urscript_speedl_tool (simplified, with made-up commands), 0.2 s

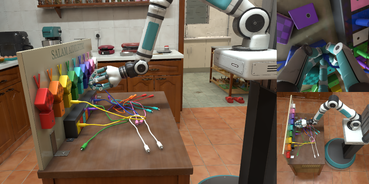R -234 244 996, -95 30 -1, 10 29 -95, 6, tips 0 -9 145, 11 -7 144, 7 12 145, -4 9 145, -8 -1 142. Base. Camera 1184, -1 28 96, 100 4 0

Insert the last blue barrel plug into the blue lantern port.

speedl(in_tool([-0.008, -0.003, 0.020, 0.00, 0.00, 0.00]), a=5)
rq_move(195)
set_thumb([0.000, 0.000, 0.000])
set_index([0.000, 0.000, 0.000])
set_middle([0.000, 0.000, 0.000])
set_ring([0.000, 0.000, 0.000])
set_little([0.000, 0.000, 0.000])
set_base([0.000, 0.000, 0.00])
